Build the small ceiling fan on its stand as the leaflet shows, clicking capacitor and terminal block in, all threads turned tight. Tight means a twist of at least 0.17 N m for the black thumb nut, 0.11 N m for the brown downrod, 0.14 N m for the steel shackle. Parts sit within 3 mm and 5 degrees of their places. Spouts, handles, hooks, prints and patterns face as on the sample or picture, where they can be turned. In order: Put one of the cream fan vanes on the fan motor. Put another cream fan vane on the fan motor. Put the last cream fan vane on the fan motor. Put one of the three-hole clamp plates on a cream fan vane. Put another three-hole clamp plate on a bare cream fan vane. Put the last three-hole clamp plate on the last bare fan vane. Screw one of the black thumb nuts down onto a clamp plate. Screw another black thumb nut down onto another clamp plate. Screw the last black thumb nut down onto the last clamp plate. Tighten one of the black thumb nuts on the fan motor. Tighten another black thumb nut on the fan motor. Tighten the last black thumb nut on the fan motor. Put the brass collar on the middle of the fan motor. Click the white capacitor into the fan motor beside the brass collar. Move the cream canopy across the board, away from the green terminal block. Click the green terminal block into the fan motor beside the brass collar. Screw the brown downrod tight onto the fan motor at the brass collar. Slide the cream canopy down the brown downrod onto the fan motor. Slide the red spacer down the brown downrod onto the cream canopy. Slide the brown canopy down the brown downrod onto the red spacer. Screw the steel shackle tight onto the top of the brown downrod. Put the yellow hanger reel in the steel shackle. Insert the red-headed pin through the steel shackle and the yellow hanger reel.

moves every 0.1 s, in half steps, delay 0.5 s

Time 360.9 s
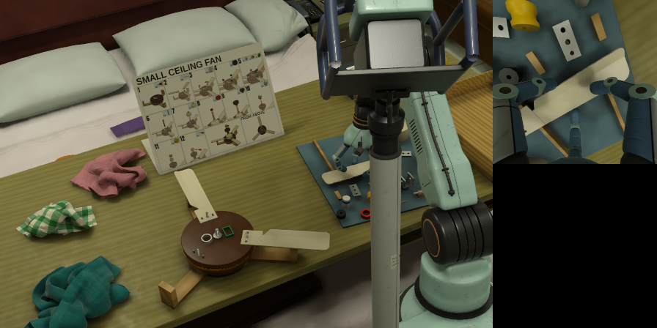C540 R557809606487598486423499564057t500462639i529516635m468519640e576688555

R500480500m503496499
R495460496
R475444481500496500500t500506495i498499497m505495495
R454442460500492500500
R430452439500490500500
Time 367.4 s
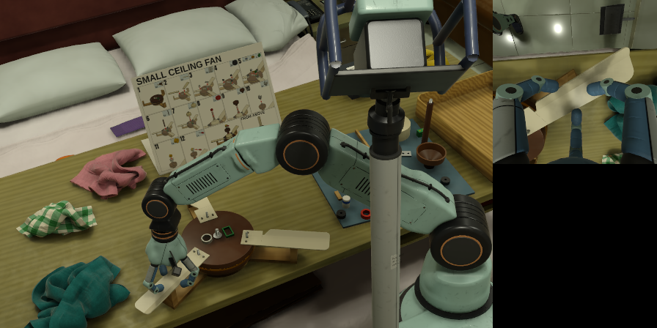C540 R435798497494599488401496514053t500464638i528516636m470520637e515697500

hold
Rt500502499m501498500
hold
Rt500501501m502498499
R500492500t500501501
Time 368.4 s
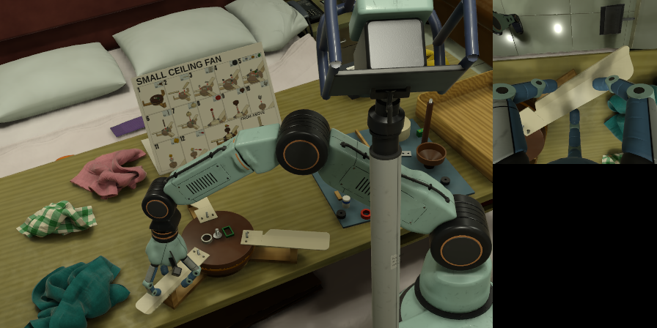C540 R435798498494599488401496514061t500463637i533519640m465520641e515696500

hold
R500488500t500506496i490494492m510495493
R502470501t500512493i490494493
R517464516501504498500i491495494m509495494
R547474538501510498500i499500498m501500498
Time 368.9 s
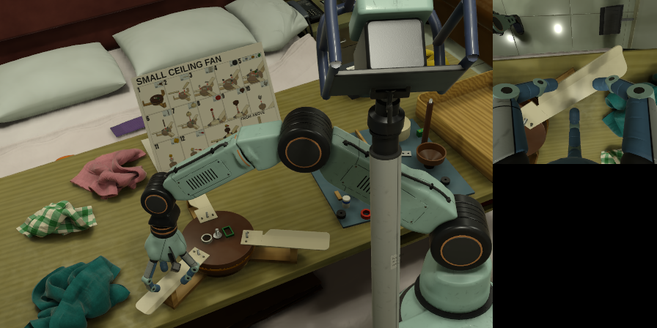C540 R435795498494599487401496514060t500463640i533519640m467518639e516695500

R571486559501516498500i498499499m502499499
R586494571501518496500t500498502i496498499m503498499
R594498577501518496500t500499501i487492493m513492493
R596500577500518496500t500501499i499499500m501499500
R596500577500518496500
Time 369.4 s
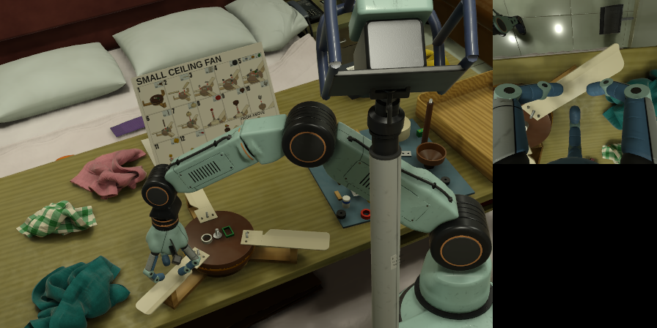C540 R440789501494599488402496518037t500474633i523514633m477513633e521689502

R595500579501516496500t500502499
R595500579502516494500
R596502577502518494500
R594502577501518496500
R595502579501518496500
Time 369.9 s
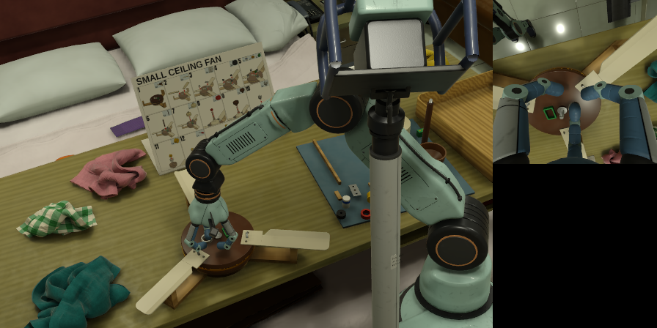C540 R465789522494599489406498534030t500474633i519511631m481511631e536677511

R595502579503516497500
R596506577503516497500
R594508577501518496500
R594510577501518496500
R595512579501518496500
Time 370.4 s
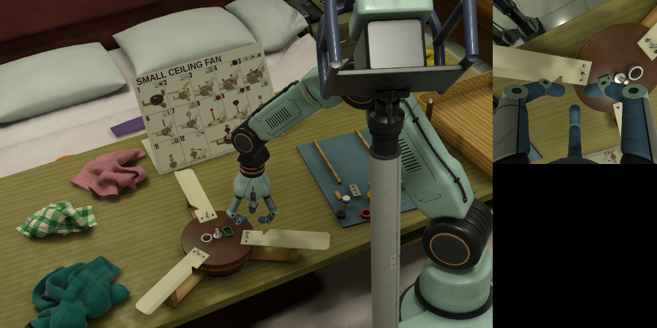C540 R490789544495599491413500549033t500475633i521512632m479512632e550670518

R596514577502518494500
R594518577504518495500
R592520576503516497500
R592520576503516497500
R594522577501518496500
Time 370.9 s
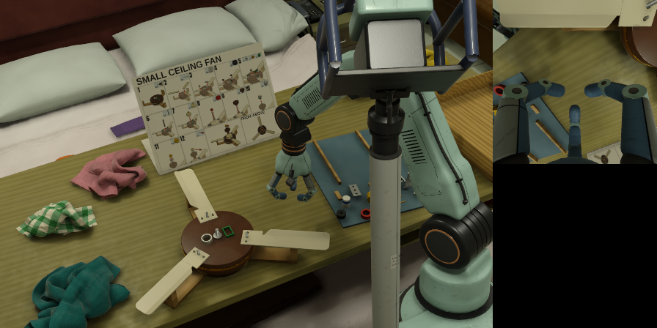C540 R516791565496600493422501563033t500475633i521512633m479512632e561668525

R593524579501518496500
R592526576503518497500
R592526576503518497500
R594526577503518497500
R592526576503516497500
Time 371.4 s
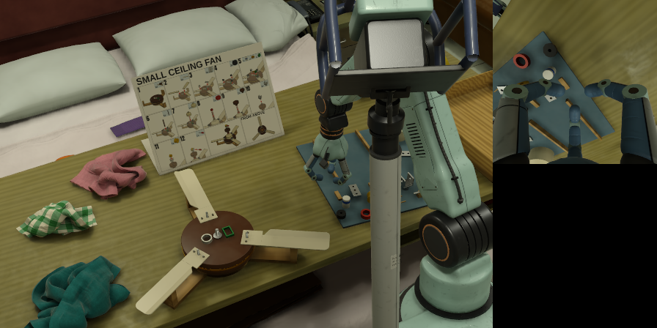C540 R542796586497600495434502575033t500475633i521512633m479512632e569672535

R592526576503518497500
R589524573503518499500
R583522568503518499500
R571520559503518497500
R560516550503518497500
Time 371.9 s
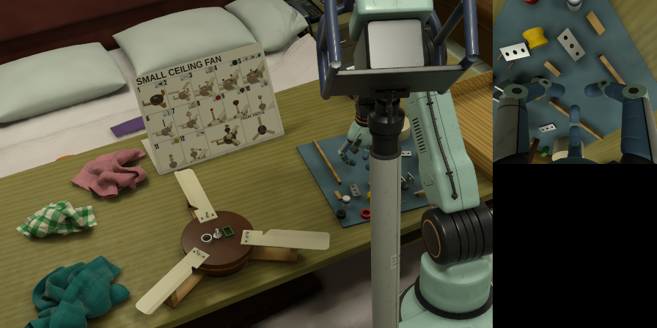C540 R567803607498600497447502585033t500475633i521512633m479512632e578681549

R544512535503516497500
R531508525504516500500
R517504516503512499500
R508502507503506499500
hold
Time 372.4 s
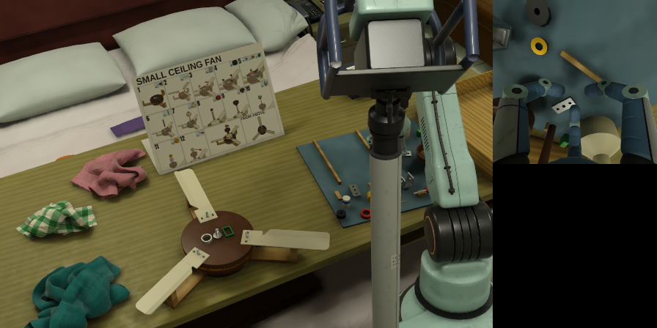C540 R588809625499600498462501593033t500475633i521512633m479512632e588692559

R500500500500502500500
hold
hold
hold
R500500500
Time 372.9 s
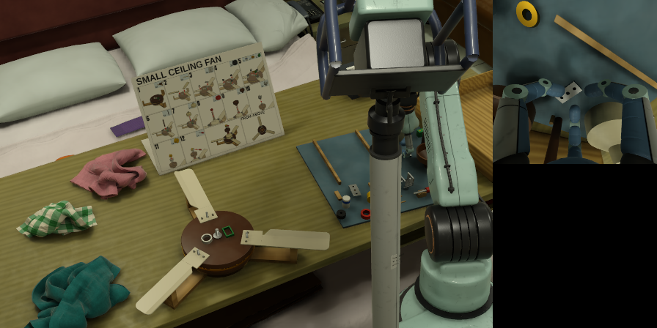C540 R592810629500600501470499595033t500475633i521512633m479512632e590694561

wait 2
R500506500
R500514500
R500518500
R500520500
R500516500
R500510500
hold
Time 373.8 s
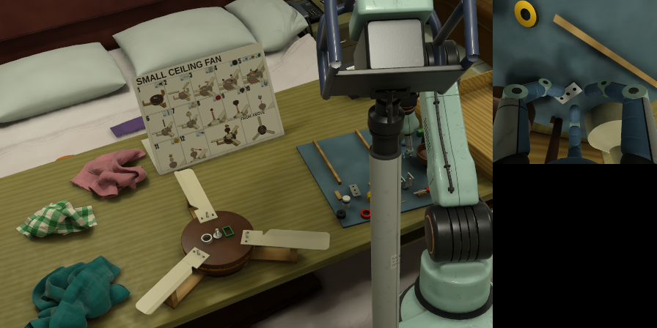C540 R592811629500600500471500596033t500475633i521512633m479512632e590695562

hold
R500500500
hold
Rt500507500i496498500m504498500
hold
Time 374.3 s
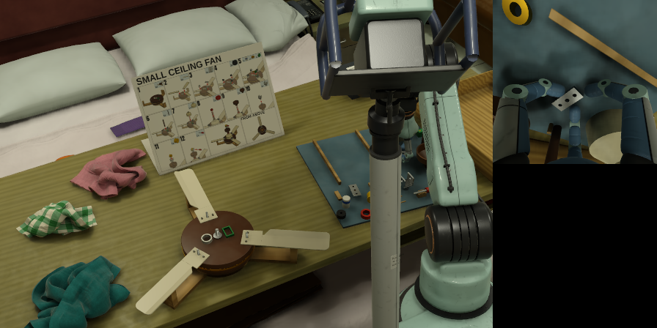C540 R592815629500600500471500596033t500475633i521512633m479512632e590697563

Ri496498500m504498500
Rt500499500i496497500m499500500
Rt500499499i499500500m501499499
Rt500502498i497498498m504497498
Rt500504497i496498496m507496496
Rt500505497i495497496m507495496
Ri496498498
hold
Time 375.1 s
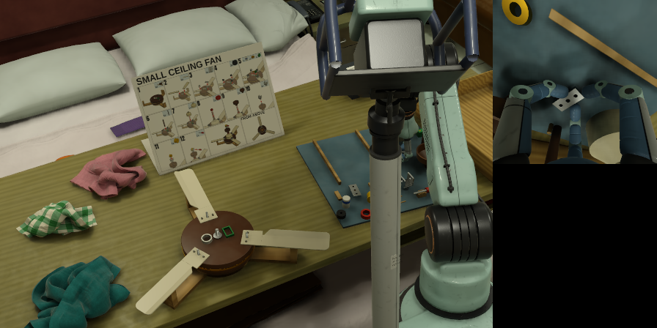C540 R592815629500600500471500596025t500480633i516509633m481511633e590697563

Rt500504498i499499500m504495497
Ri500500501m503495498
hold
R500498500
R498480499500498500500i499499499
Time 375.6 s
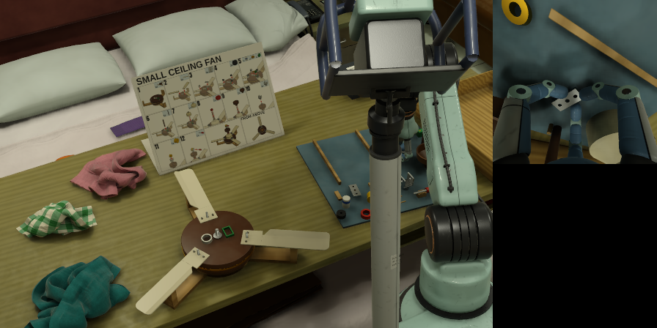C540 R592815629500600500471500596022t500480632i513508630m483512632e590697563

R493464497500492500500
R466462482500466500500
R436470466500438500500m504494497
R415476455500426500500
R402482448500424500500t500505498i498499499m505493496
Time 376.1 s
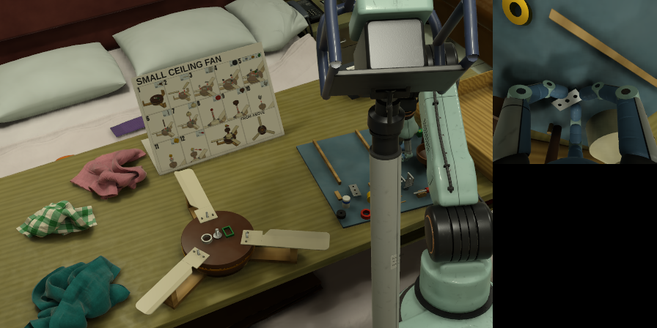C540 R592813629500600500471500596022t500480632i513508631m483512633e590696562

R397486446498424499500t500505497
R397486446498426499500
R397486446497426501500
R397486446499424502500
R397484446500424500500
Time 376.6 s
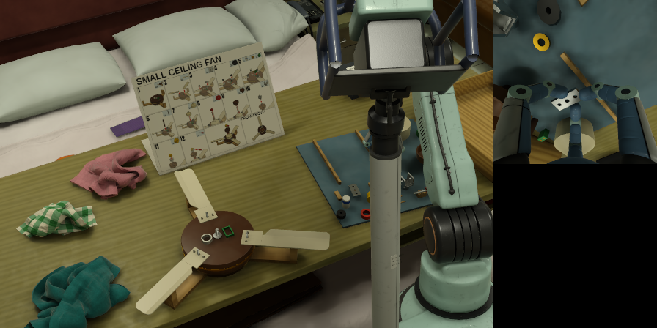C540 R575806619500600501426499568021t500480633i513507630m482511633e581686555

R397484446500426500500
R397486446497426501500
R397486446497426501500
R397486446499426502500
R398486444500426500500
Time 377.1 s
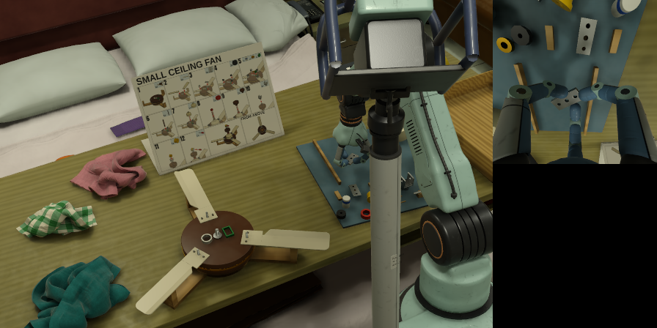C540 R547802604500600501400500502021t500480633i513507630m482511633e569680545

R399486444500426500500
R397486446499424502500
R395486445497424501500
R397486446499426502500
R399486444499426502500
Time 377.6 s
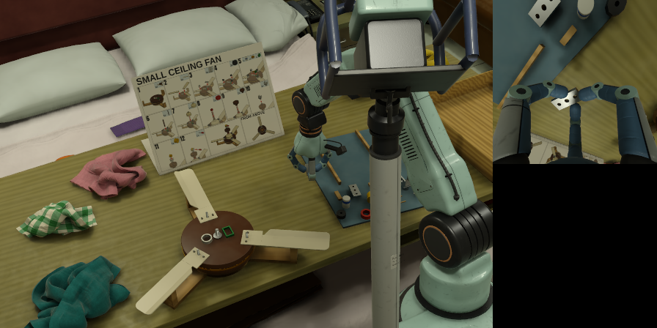C540 R519798588501600500422501437021t500480633i513507630m482511633e557678537

R399486444499426502500
R397486446500426500500i499500500m505492496
R397486446500424500500
R408488450499426502500
R419490454499426502500i499499499m506493495
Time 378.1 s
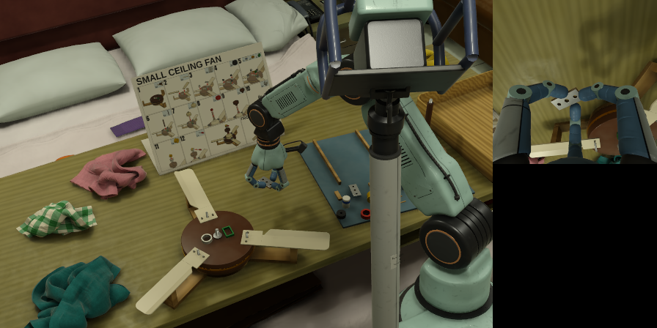C540 R491794573500600500482500402021t500480633i513507630m482511633e545680530

R431494462499424502500
R443498471499428502500
R466508482499450502500
R486518492500474500500
R496514499500488500500
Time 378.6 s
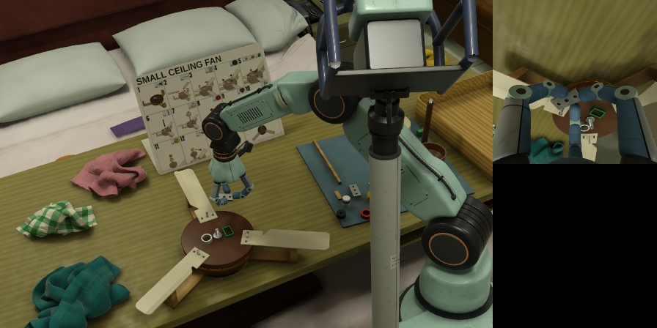C540 R466791559500600501551500414021t500480633i512508630m482511633e533687524

R498506499499496502500
R500502500
hold
R500500500500500500500
hold
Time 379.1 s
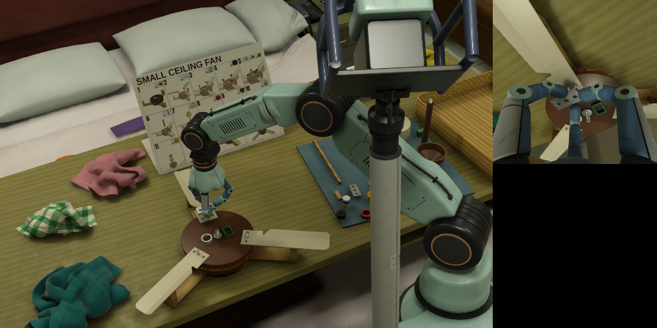C540 R457793554500600500581500441021t500480633i512507630m482511633e527692522

hold
R503504503495502502500
R505508504491504507500
R505510504493504506500
R502508501
R501510498
R501510498
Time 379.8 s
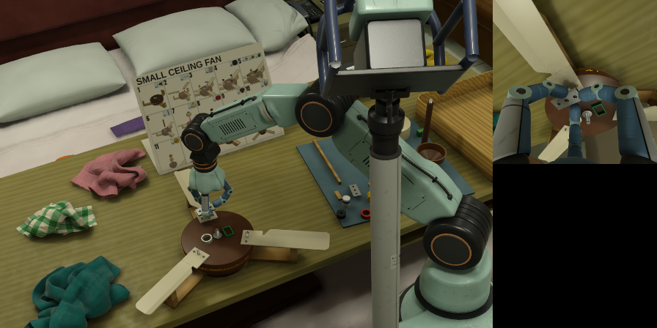C540 R457793554499600500581500441021t500480633i512507630m482511633e528692523

R500510500
R500510500
R500510500
R500508500
R500506500
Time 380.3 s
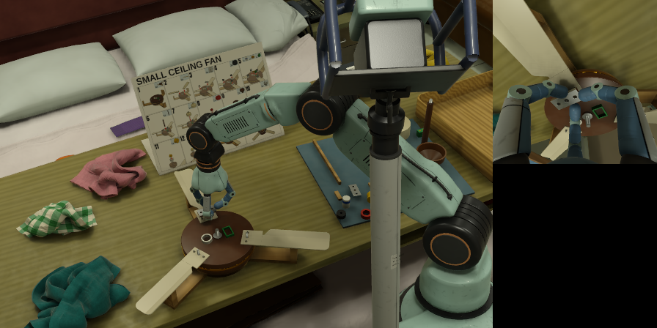C540 R458796555496600496579500439021t500480633i512507630m482511633e528692524

R500506500
R500506500
R500504500m506492495
R500502500
hold
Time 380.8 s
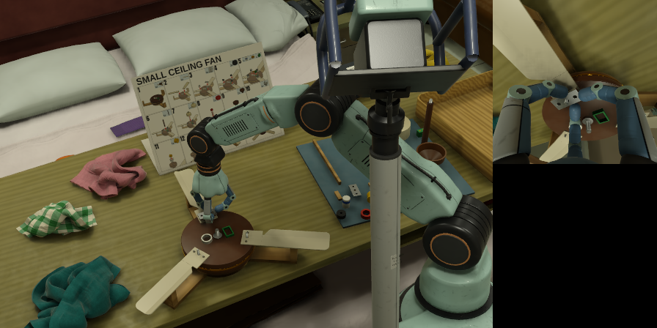C540 R458798555496600496579500439021t500480633i512507630m482511633e527693524

Ri500500501
hold
Rt500504498i500500501m505494496
Rt500501499i500500499m502498498
Rt500499500i501500499m499501500
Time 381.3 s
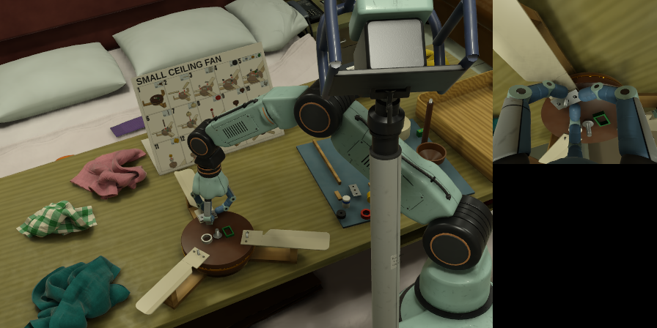C540 R458799555496600496579500439021t500480633i512507631m482511633e527694525

Rt500496500i503502500m497502500
Rt500495500i504503500m495503500
Ri506504501m497501500
Rt500499500i506503501m499500500
Ri505502502
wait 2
R502482501t500499500i502501501m499501500
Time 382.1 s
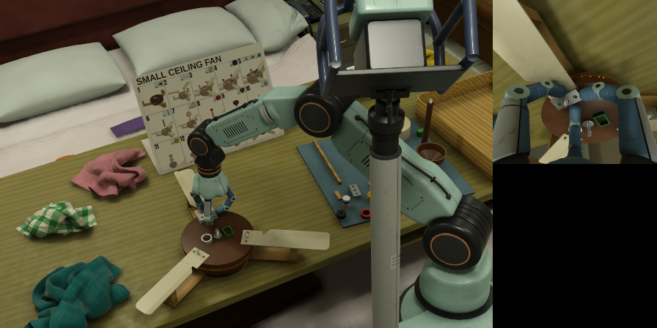C540 R458799555496600496579500439029t500476633i515509630m479513633e527694525

R507466503500502500500
R536470512501510498500
R568486525499520497500t500499500
R592498535499526497500
R605508538501526498500
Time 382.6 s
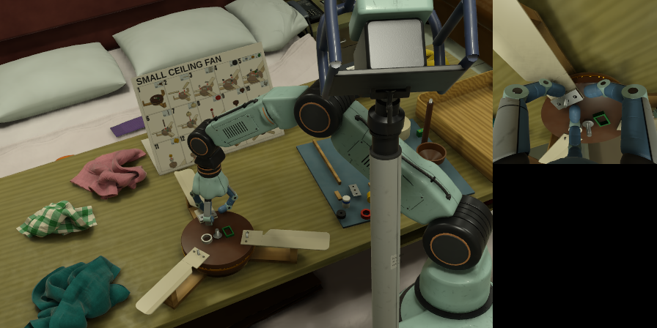C540 R458799555496600496579500439033t500475633i521512632m478512633e528693524

R611512540501526498500
R611512540501526498500
R611512540501524496500
R611514540501524496500
R609514540501524498500
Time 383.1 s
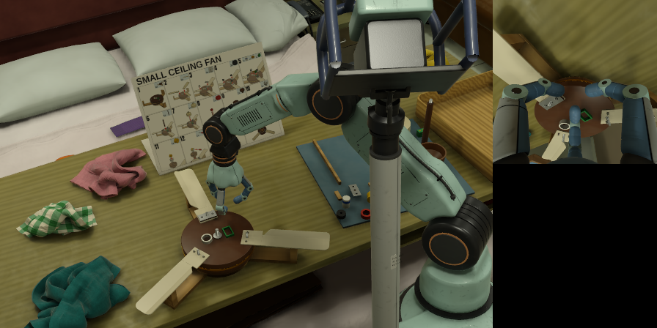C540 R474795561497600496569500428036t500474633i522513633m477513633e539683527

R612514539501526498500
R611512540501526496500
R611512540501526496500
R611512540501524496500
R607512539501524498500
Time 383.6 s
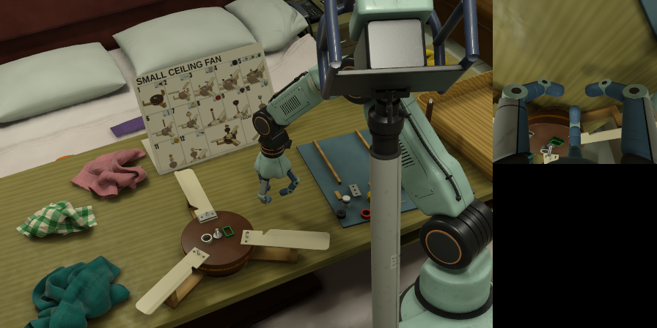C540 R504798572497600498550499414036t500474633i522513633m477513633e553676531

R602512537501526498500
R591512532501526496500
R574514525501524496500
R558514521501524498500
R534518512501516498500
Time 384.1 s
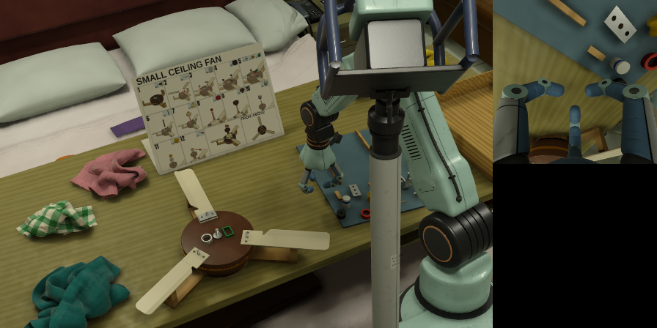C540 R534802583498600499528499404036t500474633i522513633m477513633e565674536

R513520505501508498500
R502514501
R500508500
hold
hold
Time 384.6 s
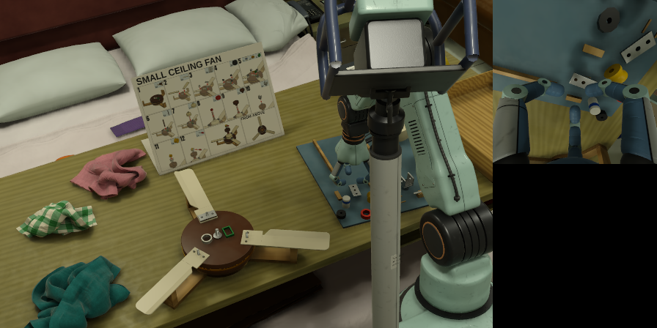C540 R555806591499600500505500400036t500474633i522513633m477513633e572675541

hold
hold
hold
R499508502
R499514502
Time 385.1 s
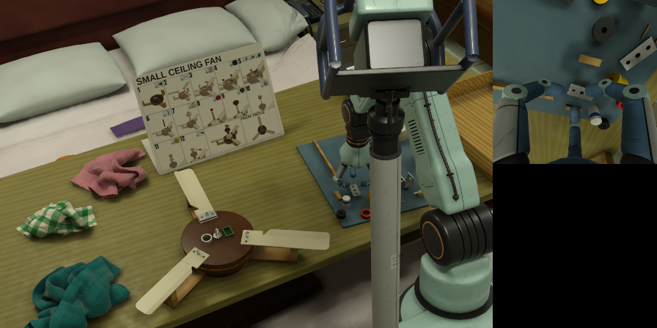C540 R555808591500600500504500400036t500474633i522513633m477513633e572677542

R500518500
R500520500
R500516500
R500510500
hold
R500502500
hold
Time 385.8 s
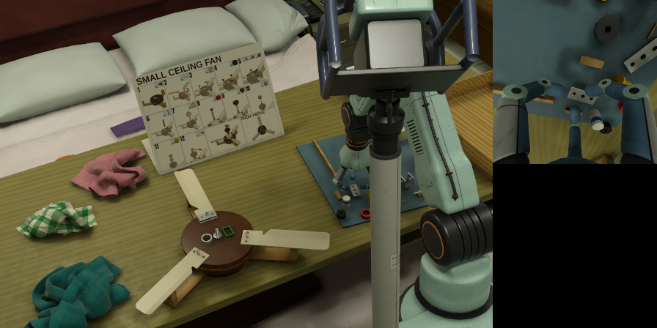C540 R555812591500600500504500400036t500474633i522513633m477513633e571679545

hold
Rt500506500i495497500m505497500
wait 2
Rt500503500i495497500m505497500
Rt500503500i499500500m501500500
Rt500503500
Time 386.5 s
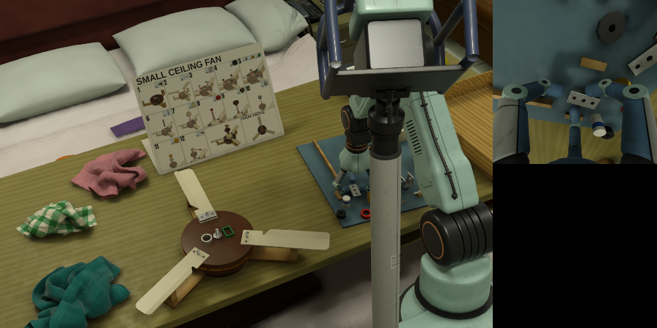C540 R555813591500600500504500400034t500475633i521512633m478513633e571680545

Rt500499499i497499498m503499498
Rt500500498i494497497m506497497
Rt500502497i491495495m508496495
Rt500503498
hold
